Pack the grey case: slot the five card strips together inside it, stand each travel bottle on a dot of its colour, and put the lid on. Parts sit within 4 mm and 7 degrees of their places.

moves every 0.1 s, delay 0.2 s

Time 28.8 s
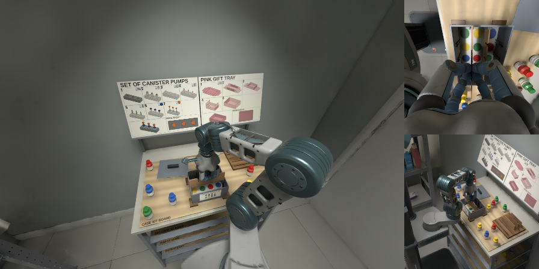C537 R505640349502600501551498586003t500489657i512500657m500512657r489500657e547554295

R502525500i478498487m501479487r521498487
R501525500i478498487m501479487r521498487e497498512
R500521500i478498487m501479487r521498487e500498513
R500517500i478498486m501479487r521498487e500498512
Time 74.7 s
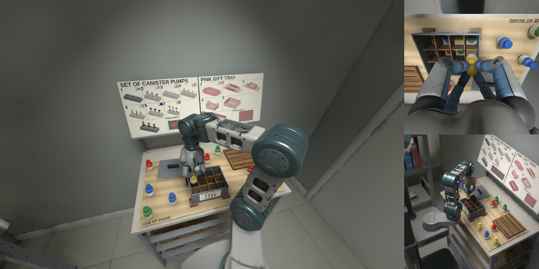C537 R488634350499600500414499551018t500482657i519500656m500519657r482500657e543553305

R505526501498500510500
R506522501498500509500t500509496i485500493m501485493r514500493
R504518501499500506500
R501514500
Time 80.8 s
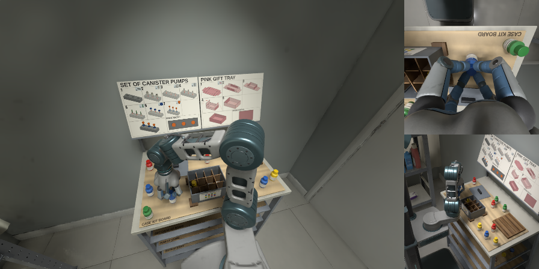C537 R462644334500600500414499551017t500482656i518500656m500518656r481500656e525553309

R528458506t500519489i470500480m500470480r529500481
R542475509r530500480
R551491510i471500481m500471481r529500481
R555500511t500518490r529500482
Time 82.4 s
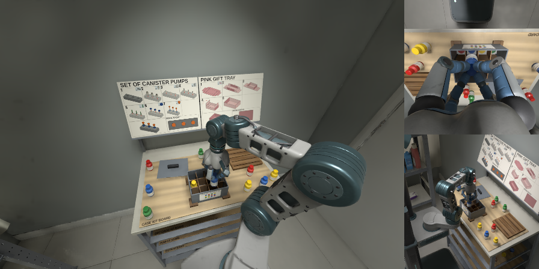C537 R513629345500600500414500551017t500482656i517500656m500518656r482500656e560554291

hold
R500508499501500500500
R499517499
R499524499
R499528501499500500500
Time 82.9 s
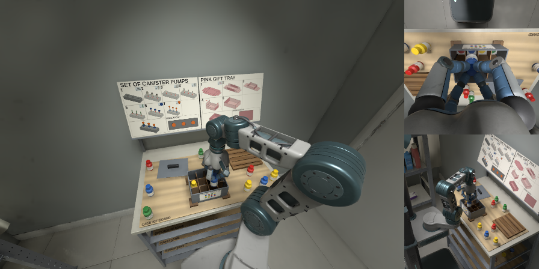C537 R512632344500600501414499551017t500482656i517500656m500518656r482500656e560554291

R500528503494500499500
R499527505491500498500
R499523505492500498500
R499519503495500499500
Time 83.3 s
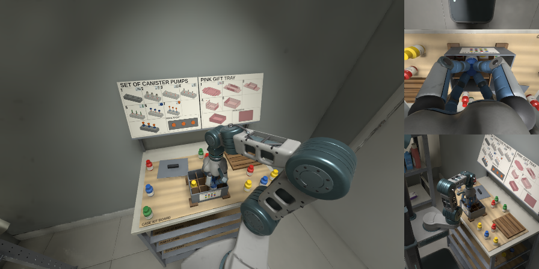C537 R512643345501600495414503551017t500482656i517500656m500518656r482500656e553553298

R500513501498500500500
R500509500
R500505500500500500500
hold
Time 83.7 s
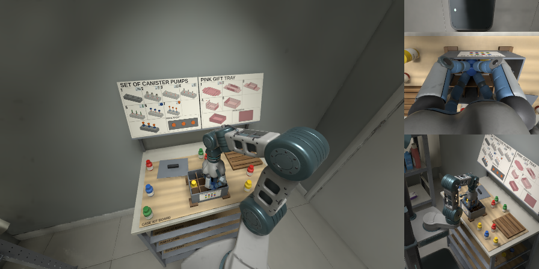C537 R512651346503599489414508551017t500482656i517500656m500518656r482500656e549553303

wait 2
Rt500509496i485500492m500484492r515500492
Rt500501500i499500500m500501500r499500500
Rt500498500i502500500m500502500r498500500
Rt500498500i503500500m500502500r498500500
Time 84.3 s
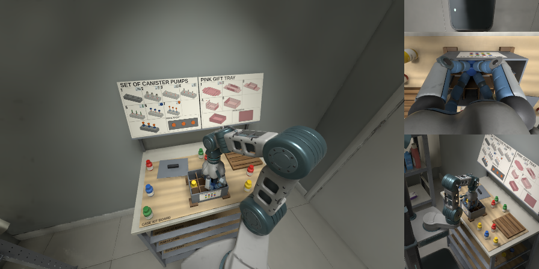C537 R512651346503599489414508551017t500482656i518500656m500518656r481500656e549553303

Rt500498499
hold
R500494500i501500500m500501500
R500483500
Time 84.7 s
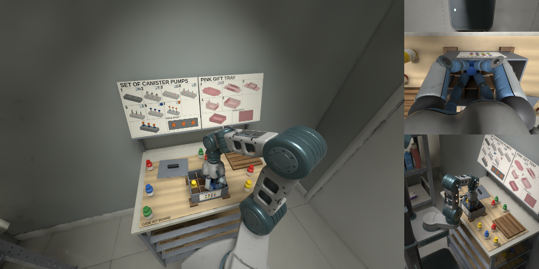C537 R512651346503599489414508551022t500479656i521500656m500521656r479500656e549553303

R499478510t500499501i502500500m500502500r498500500
R498481527502500500500t500498502i503500501m500502501r497500501
R496489543503500500500t500497502m500502501
R495497552503500501500m500502501r498500501
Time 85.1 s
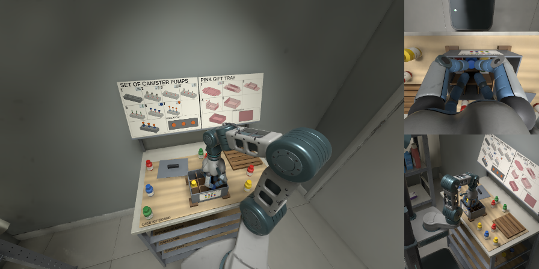C537 R511645349502599489414507551025t500478656i522500657m500522656r478500656e549553303

R494501556503500501500
R494502558504500501500t500499500i501500500
R494502557504500501500m500501500
R494502556504500501500
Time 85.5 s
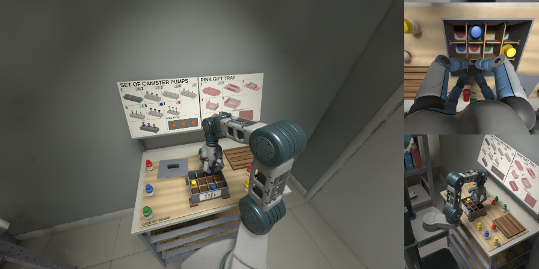C537 R509643371501600493414505551029t500476657i524500657m500524657r476500657e540555318

R495502552504500500500
R496502544504500500500
R497501532
R497500520503500501500
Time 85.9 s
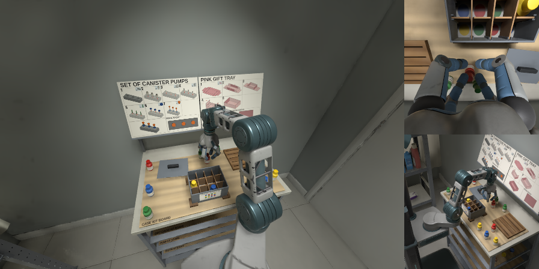C537 R507644393501600497414502551030t500475657i525500657m500525657r476500657e533560332

R498500511
hold
hold
R500500500
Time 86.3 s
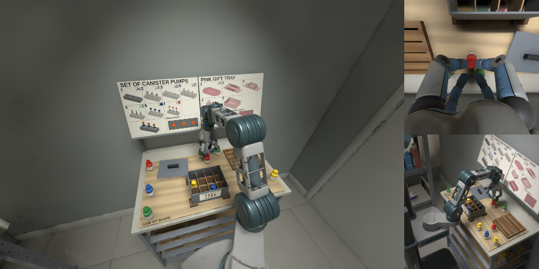C537 R506644401500600500414500552030t500475657i525500657m500525657r476500657e532562336

hold
hold
R500507501
R499515502
R499520502
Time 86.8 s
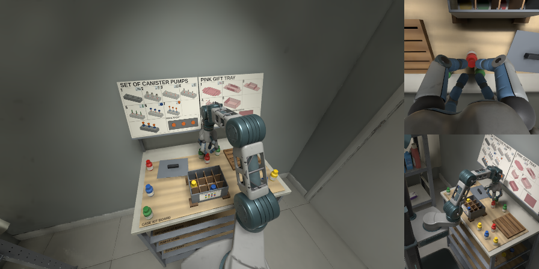C537 R506644401500600500414500551030t500475657i525500657m500525657r476500657e532562336

R500520501
R500515500
R500510500e502505503
hold
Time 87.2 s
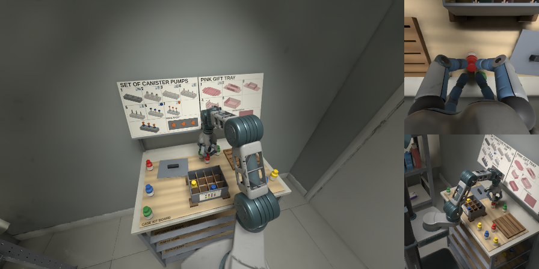C537 R506652402500600500414500551030t500475657i525500657m500525657r476500657e531564339

R501501500
hold
hold
Rt500505500i495500500m500495500r504500500
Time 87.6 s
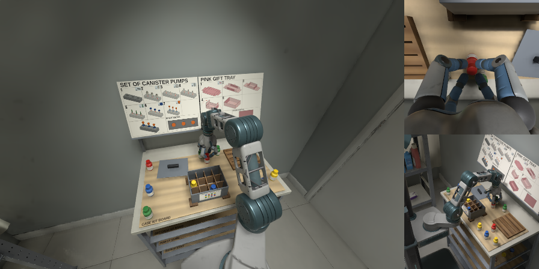C537 R506654402500600500414500551030t500475657i525500657m500525657r476500657e532564339

hold
Rr504500500
Rt500507497i489500495m500489495r511500495
Rt500513493i479500489m500479489r520500489
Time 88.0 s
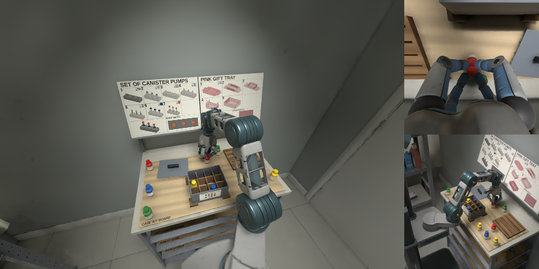C537 R506654402500600500414500551022t500480657i521500657m500521657r479500657e532564339

Rt500511494i482500491m500482491r517500491
Ri484500492m500485492r515500493
Rm500484491r516500492
R500494500t500510495i483500491m500483491
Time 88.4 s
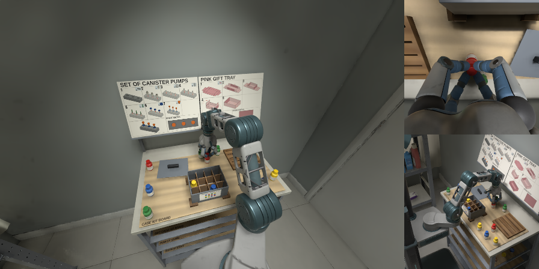C537 R506654402500600500414500551018t500482656i519500656m500518656r482500656e532564339

R500485500
R500471500
R500458499
R500452494t500512494i480500489m500480489r519500490
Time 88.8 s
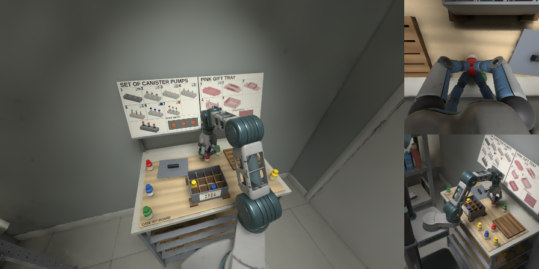C537 R506647402500600500414499552018t500482656i519500656m500518656r482500656e532563337

R501453484t500514493i478500487m500478487r522500488
R502462471t500516492i475500485m500475485r524500486
R503477458t500515492
R504490450m500476486
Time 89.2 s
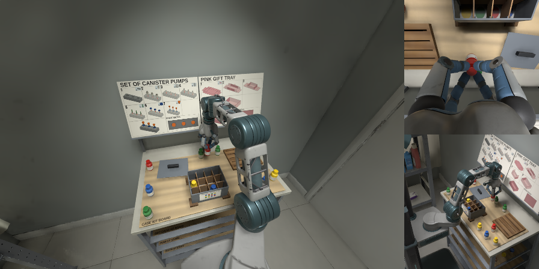C537 R506628396499600501414499551017t500482656i518500656m500518656r482500656e534558329

R504498447i476500486r523500487
R504502448
R504504449
R504506454
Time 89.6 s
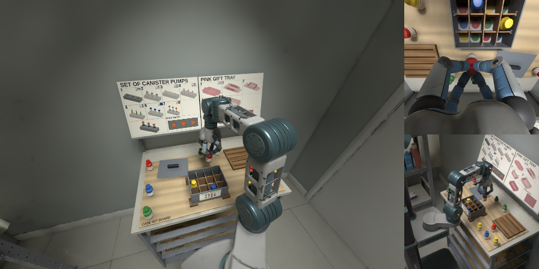C537 R508626374500600501414499551017t500482656i518500656m500518656r482500656e543553311

R503506462
R502506473
R501505483e510500493
R501503490
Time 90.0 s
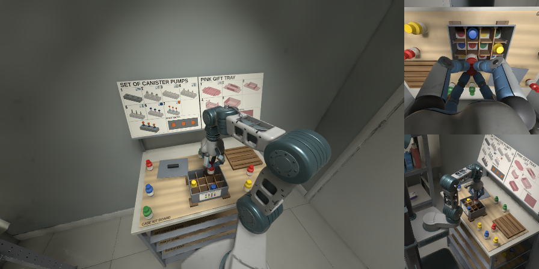C537 R510628358500600501414499552017t500482656i518500656m500518656r482500656e550553299

hold
hold
hold
hold
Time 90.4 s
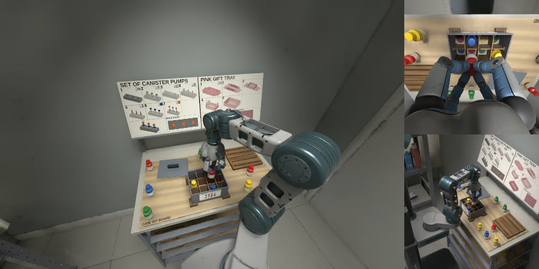C537 R510629356500600500414500551017t500482656i518500656m500518656r482500656e552553298

hold
hold
R500508500
R500517499500500501500
R499525499
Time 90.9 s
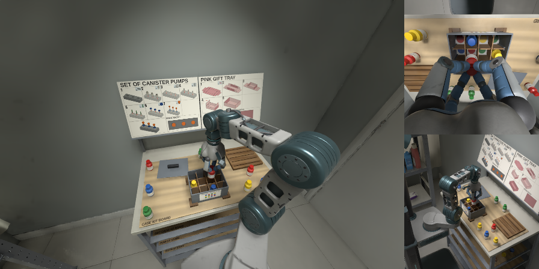C537 R510631356500600500414500552017t500482656i518500656m500518656r482500656e552553298

R500529500
R500530500
R500528500
R500524500
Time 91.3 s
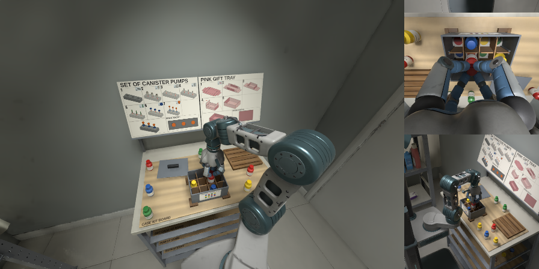C537 R510642356499600500414499552017t500482656i518500656m500518656r482500656e550553300

R500519500
R500514500
R500510500
R500505499
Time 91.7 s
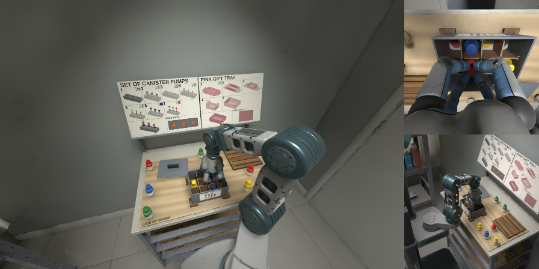C537 R510651356499600500414499552017t500482656i518500656m500518656r482500656e548553304

hold
hold
hold
hold
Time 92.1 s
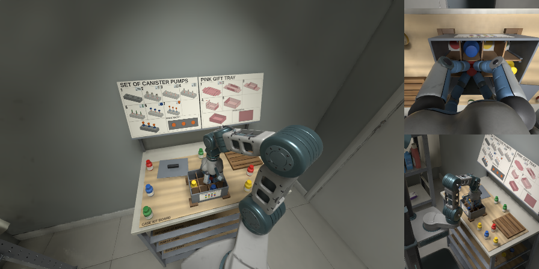C537 R510652355499600500414499552017t500482656i518500656m500518656r482500656e548553304

R500500500t500507497i487500494m500488494r512500494
Rt500499500i501500500m500499500r501500500
Rt500498500i502500500m500502500r498500500
Rt500498500i502500500m500502500r498500500
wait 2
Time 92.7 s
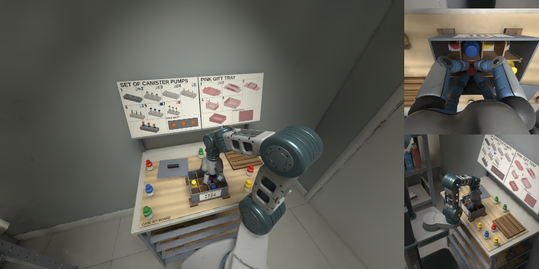C537 R510652355499600500414499552022t500479656i521500657m500521657r480500657e548553304

R500494500
R500483500
R505472500i501500500m500501500
R513466499t500498500i502500500m500502500r498500500
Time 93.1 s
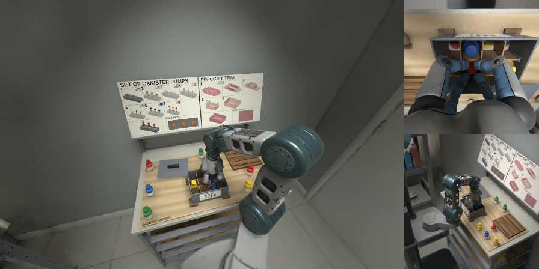C537 R510649355499600500414499552023t500479656i521500657m500521657r480500656e549553303

R527472498t500498501r497500501
R543486497t500498501m500502501
R555497496500500499500t500498501i501500501r498500501
R558501495
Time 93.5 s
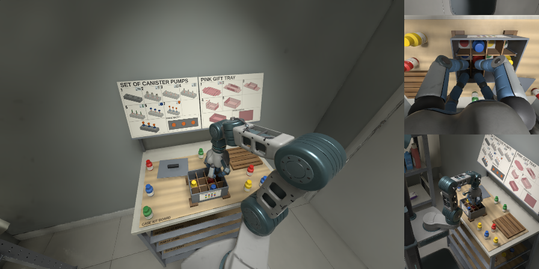C537 R521638355499600500414498551026t500477657i523500657m500523657r477500657e556553294

R557503495m500501500
R555506495
R550508496499500499500
R541509497
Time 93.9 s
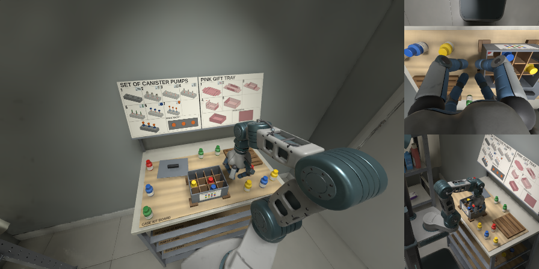C537 R545640353499600500414499551029t500476658i524500658m500524657r477500657e561553285

R530508498
R519506498
R510504499
hold
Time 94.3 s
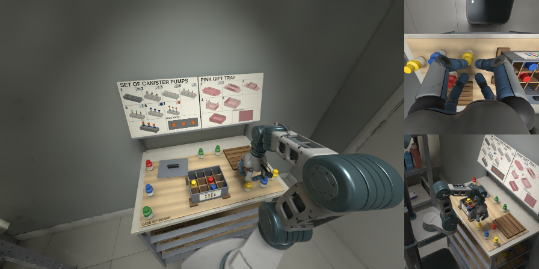C537 R558643352499600500414500551029t500476658i524500658m500524657r477500657e563553284

hold
R500500500
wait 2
R500507501t500499500i501500500m500501500r498500500
R501514502
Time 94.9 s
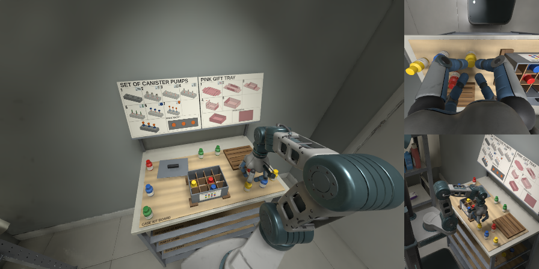C537 R559644352500600500414500551029t500476658i524500658m500524657r477500657e563553284

R501519502
R501520501i501500500
R500516500
R500510500
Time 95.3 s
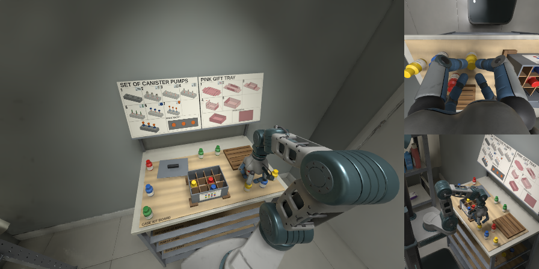C537 R560650352500600500414500551031t500475658i524500658m500525657r475500657e563553289

R500504500
R500501500
hold
hold
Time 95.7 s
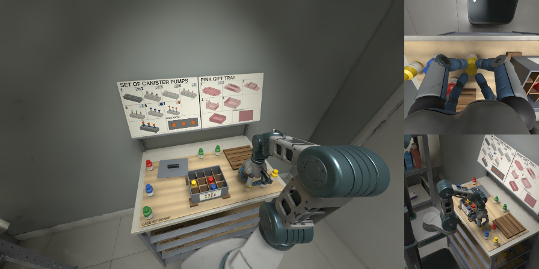C537 R560654352500600500414500551031t500475658i525500658m500525657r475500657e563553290

Rt500505500i494500500m500495500r505500500
hold
Rt500505500m500495500
Rt500504498i494500497m500495498r505500498
Rt500509496i486500493m500486494r514500494
Rt500510495i484500492m500485493r515500493
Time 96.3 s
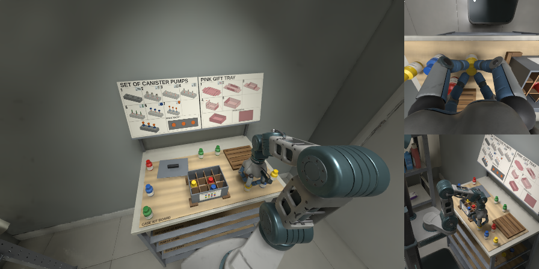C537 R560654352500600500414500551021t500480658i520500658m500521657r479500657e563553290

R500494500t500508496i487500493m500487493r513500493
R500484500i487500494r512500494
R500471500t500507497i488500494m500488494
R500458500t500508497i487500494m500487494r513500494e504501483
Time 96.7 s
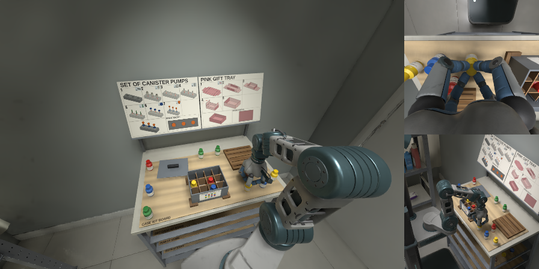C537 R560651352500600500414500551018t500482656i518500657m500519657r481500657e563553288

R493452499t500510496i484500492m500484492r516500492
R483453497t500511494i482500490m500482490r518500490
R469464495t500512494i481500490m500481490
R457481493t500510495i483500491m500483491r517500491
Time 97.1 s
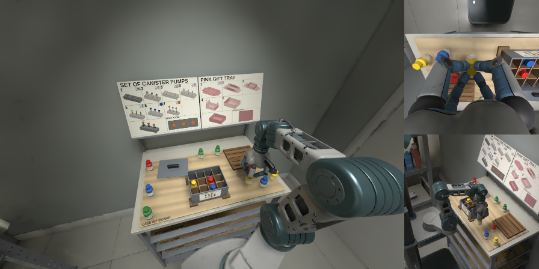C537 R556632352500600500414500551018t500482657i518500657m500519656r481500656e563554281

R450494491
R446501491
R446503491
R446503491
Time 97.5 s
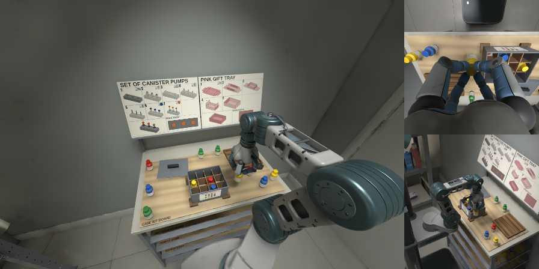C537 R537627348500600500414500552018t500482656i518500657m500519656r481500656e563555281

R447503490
R449503491t500511495i482500491m500482491r518500491
R454502492
R462502494
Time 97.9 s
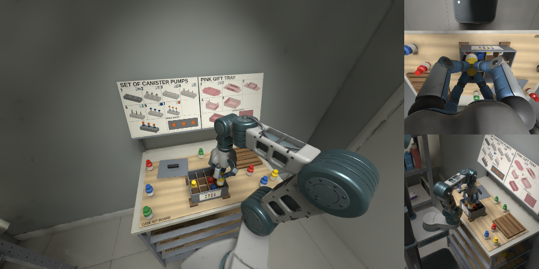C537 R515628344500600500414500552018t500482656i518500657m500519656r481500656e560555289

R472501495
R482501497t500510495i483500491m500483491r517500491
R491500498i484500492m500484492r516500492
R497500499500500500500t500509495
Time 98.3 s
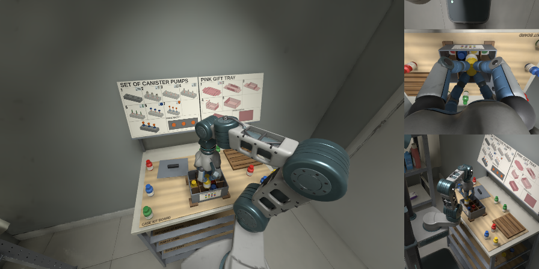C537 R502629342500600500414500551018t500482656i518500657m500519657r481500656e555555294

Ri485500492
hold
Rt500511495i483500491m500482491r517500491
Rt500512494i480500489m500480489r520500489
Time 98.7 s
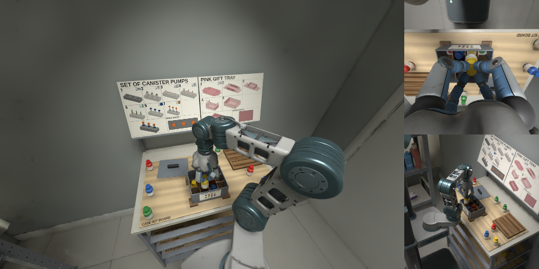C537 R501629342500600500414500551018t500482656i518500657m500519657r481500656e555555294

Rt500513494m500479489r521500489
R500501500
R500508500501500501500t500512494r520500489
R500516499501500502500
R500524500t500511495i481500490m500481490r519500490
R500528501498500500500
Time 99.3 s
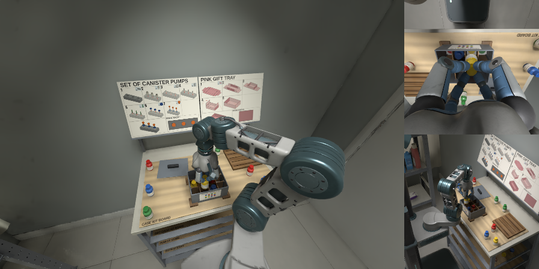C537 R501631342499600501414499551018t500482656i518500657m500519657r481500656e555555294

R499528504494500499500i482500491m500482490r518500491
R499526505491500498500
R499523505492500498500t500510495i483500491m500483491r517500491
R499519504495500499500i484500491r516500491
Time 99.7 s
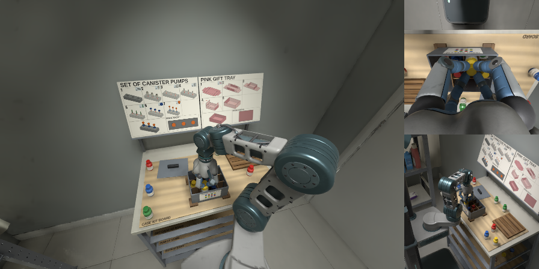C537 R501643342500600495414503551018t500482656i518500657m500519657r481500657e548553300

R500514502t500509496i485500492m500484492r516500492
R501509500
R500505499500500500500
hold
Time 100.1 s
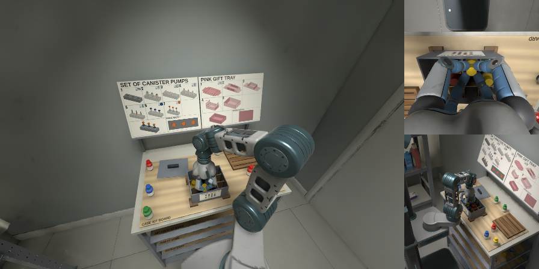C537 R501651343502599488414507551018t500482656i518500657m500519657r481500657e544553304

R500500500
hold
Ri486500493m500485492r515500492
hold
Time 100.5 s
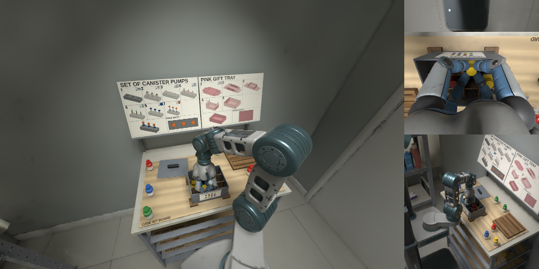C537 R501651343502599488414508551018t500482657i518500657m500519657r481500657e543553305

Rt500506497i489500495m500489495r511500495
Rt500502499i496500498m500496498r504500498
Rt500499500i501500500m500501500r499500500
Rt500497500i503500500m500503500r497500500
Rt500497500i503500500m500503500r497500500
hold
Ri503500500
Rt500499500
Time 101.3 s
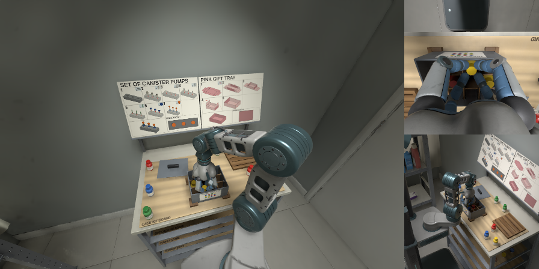C537 R501651343502599488414507551024t500478657i521500657m500522657r478500657e543553305

R500498500
R500488500
R500479503t500499500m500501500
R499479517502500500500r499500500
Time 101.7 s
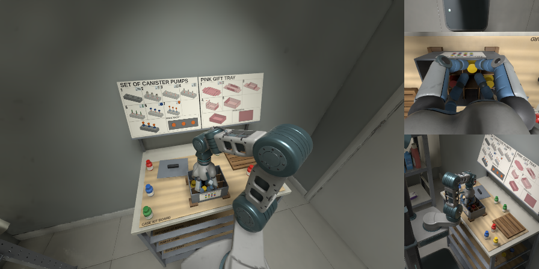C537 R501651343502599488414507551026t500477657i524500657m500523657r477500657e544553304

R498485534504500501500t500499500i501500500m500502500
R496493548505500501500
R497499554506500501500r499500500
R497502557506500501500
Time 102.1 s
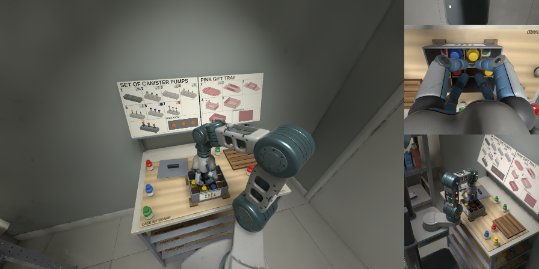C537 R500643353501600492414505551029t500476657i524500657m500524657r476500657e541553307

R497502557506500501500t500499500e485507532
R496502557507500501500e486509532
R496502557507500501500e486511531
R496502556507500501500
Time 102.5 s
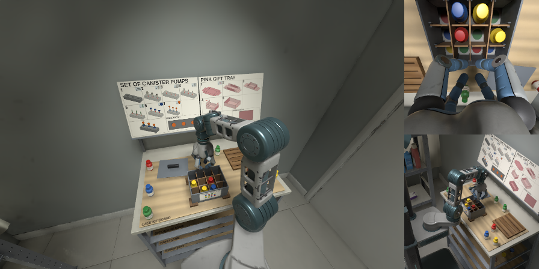C537 R499643377499600499414500551030t500476657i525500657m500525657r476500657e534555321

R496502554507500501500
R497502547506500501500
R497501538505500501500
R498501526504500500500
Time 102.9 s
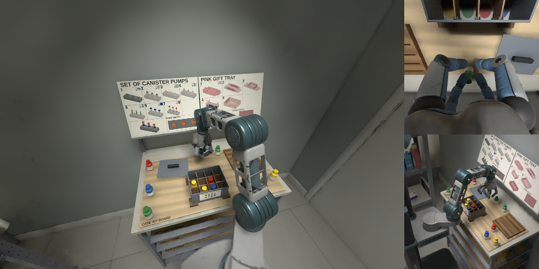C537 R497644400498600507414494551030t500475657i525500657m500525657r476500657e528561334

R499501515
R499500507
hold
hold
